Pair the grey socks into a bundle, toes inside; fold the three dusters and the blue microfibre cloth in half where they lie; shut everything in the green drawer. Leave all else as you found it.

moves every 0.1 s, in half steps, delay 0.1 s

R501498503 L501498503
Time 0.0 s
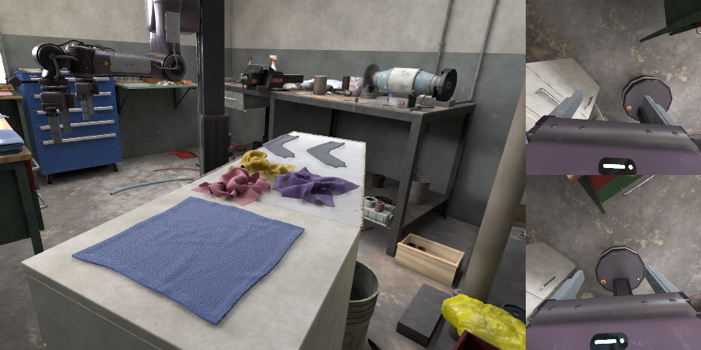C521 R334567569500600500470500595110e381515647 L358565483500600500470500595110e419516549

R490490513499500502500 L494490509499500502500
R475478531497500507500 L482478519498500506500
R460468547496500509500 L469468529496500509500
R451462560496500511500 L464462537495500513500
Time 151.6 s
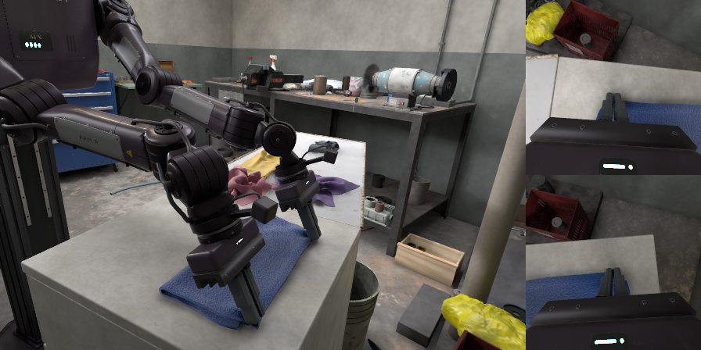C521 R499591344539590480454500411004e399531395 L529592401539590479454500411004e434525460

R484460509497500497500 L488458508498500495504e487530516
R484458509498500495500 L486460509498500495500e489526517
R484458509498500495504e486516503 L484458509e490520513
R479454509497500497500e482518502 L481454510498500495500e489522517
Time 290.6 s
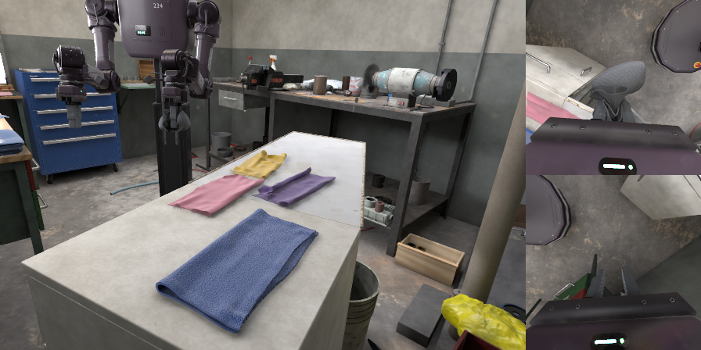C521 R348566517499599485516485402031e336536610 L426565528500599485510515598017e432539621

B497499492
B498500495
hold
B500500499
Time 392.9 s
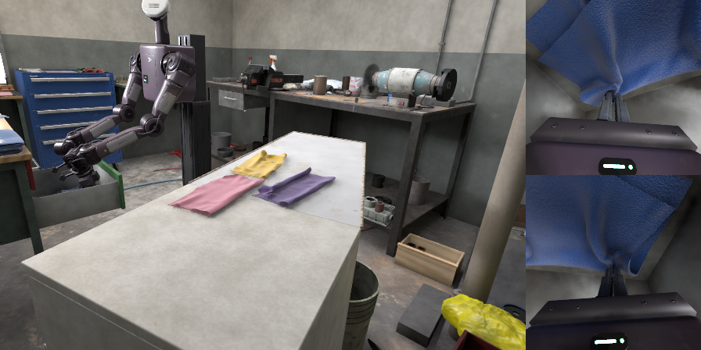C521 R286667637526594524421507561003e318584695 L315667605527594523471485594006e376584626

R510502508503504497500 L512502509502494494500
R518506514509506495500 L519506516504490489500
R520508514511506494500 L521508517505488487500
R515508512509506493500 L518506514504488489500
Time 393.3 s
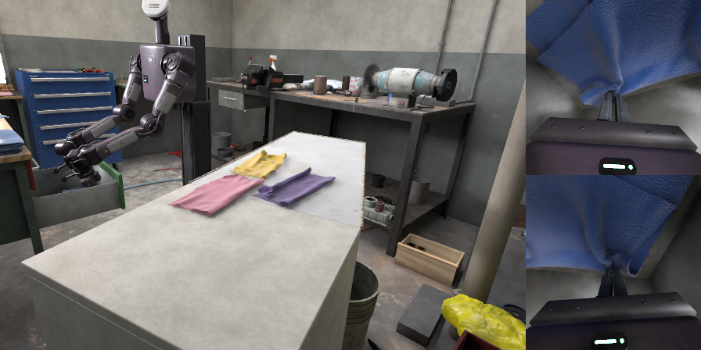C521 R288668638529592526422507563003e318583694 L317668606530592526466485593006e376584627

R511508511510508491500 L515506512504488489500
R510506508509506493500 L511508511504488489500
R509506506505504498500 L508508507501490492500
R506506507502504501500 L507506505498494495500
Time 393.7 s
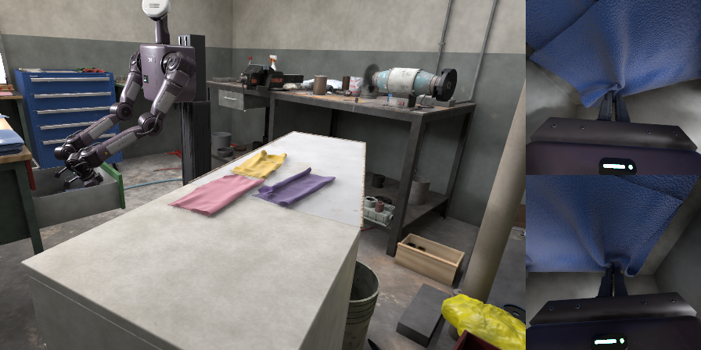C521 R291670640535588531426506567003e316581690 L320670609535588532457485589006e374582626

R504506506502504501500 L507506505497494497500
R503506503 L505506504498494499500
R502504501
L504502501
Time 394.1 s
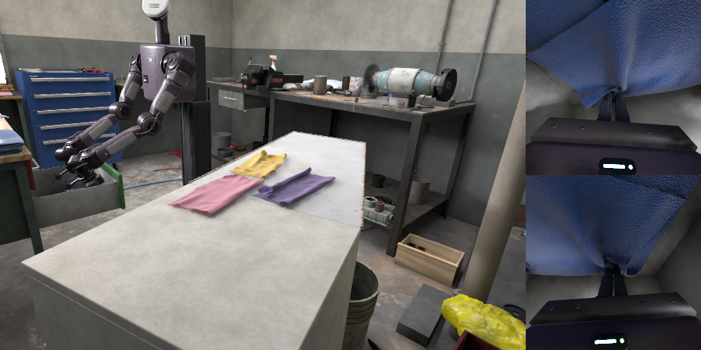C521 R292672641536588532427505568003e315580690 L321672609536588532452488587006e374582626

R501498503
hold
hold
hold
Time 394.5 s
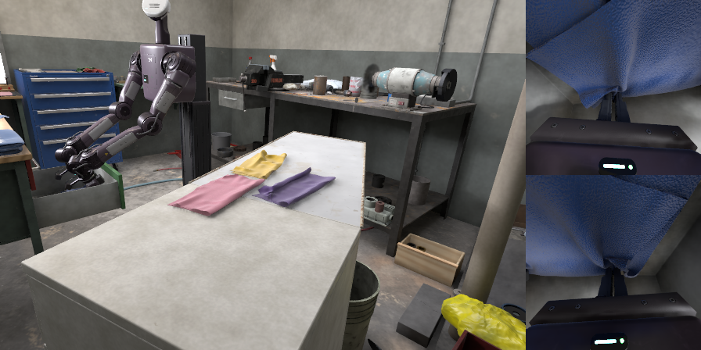C521 R291672641536588532427505568003e315580690 L321672609536588532452488587006e374582626

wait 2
Re483488493
hold
Re478486491
R501498503500500500533 L504502501498500499530
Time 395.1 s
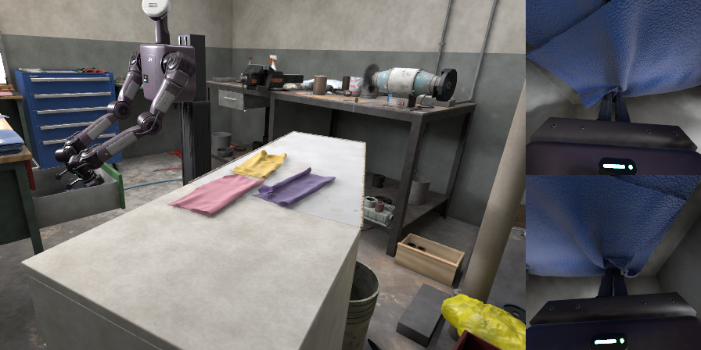C521 R292672641536588532427505568003e313579689 L321672609536588532452488587006e374582626

Re484490492
R501498503 L504500500
R500498504 L505500498
R500498504 L505500498
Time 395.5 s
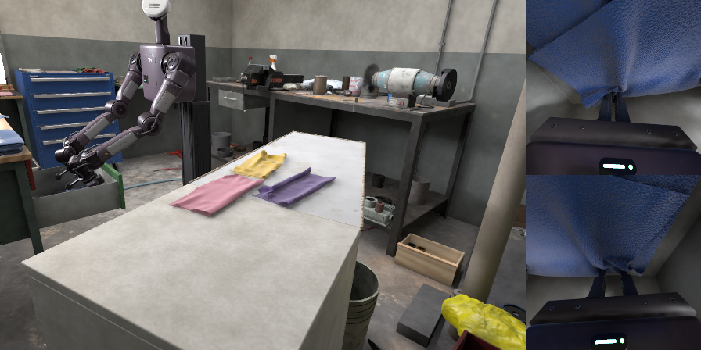C521 R291672641536588532427505568032e311578689 L321672609536588532452488587010e374582626

R499498504 L505500498
hold
L503498499
R499496504 L503498499
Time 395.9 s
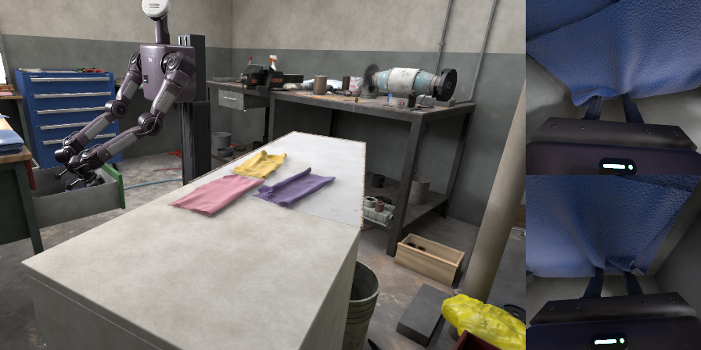C521 R291672641536588532427505568036e310578689 L322672608536588532452488587036e374582626

L503498499
L503498499
R502498501 L501498498
R500496500
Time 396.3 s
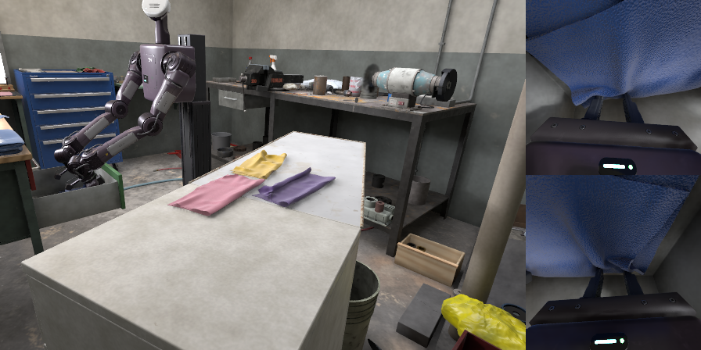C521 R290672641536588532427505568036e310578689 L322672608536588532452488587036e374583625

R498492499497502503500 L499492497497498503500
R497486497495502507500 L497486497493496506500
R497478497494502509500 L495478496493496506500
R494470493494502509500 L493472495493498506500
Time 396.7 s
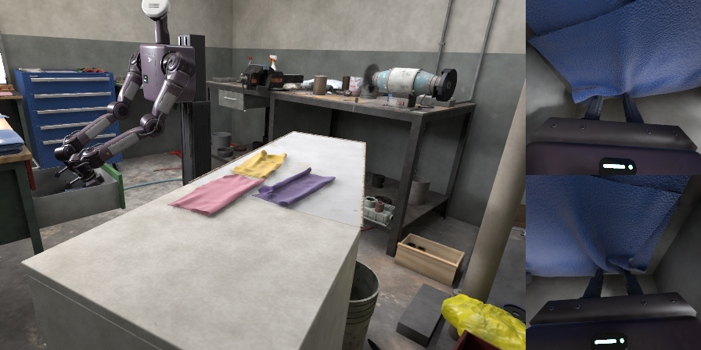C521 R290670640533590530428504569036e312580691 L321670607533590530451490586036e376584627

R492468493493500506500 L490468494493498506500
R491466490493500506500 L488466491493498506500
R490466487495500507500 L487464490493496506500
R490466487494502509500 L487466490491496505500
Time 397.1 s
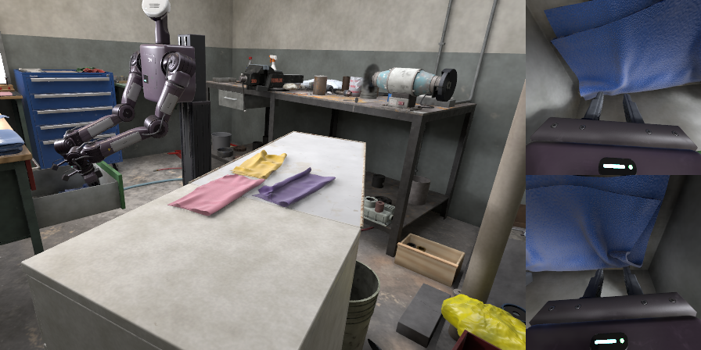C521 R287663638528593525428503569036e317583695 L319663605528593525449492586036e379586630

R490468487491502512500 L485470490488494508500
R488470487489502513500 L484470487486492514500
R484470485486504514500 L482470486486492514500
R483470483485504516500 L481470484486492514500
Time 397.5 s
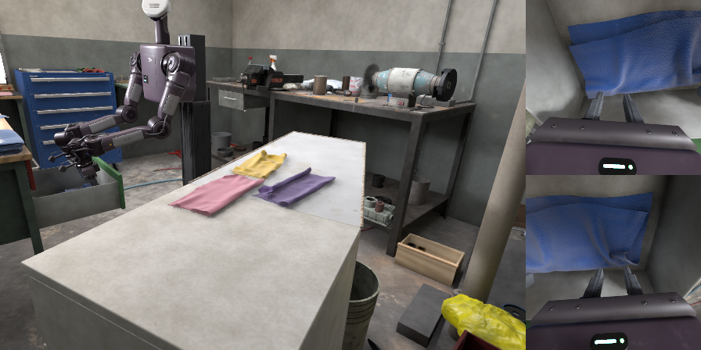C521 R284656635520596518429502570036e320585697 L315656602519596518446495584036e382588633

R482470480487504516500 L479470483486492514500
R482470480488504515500 L478470480486490514500
R478470479486504514500 L476470480486492514500
R476468478486504514500 L474470479486492514500
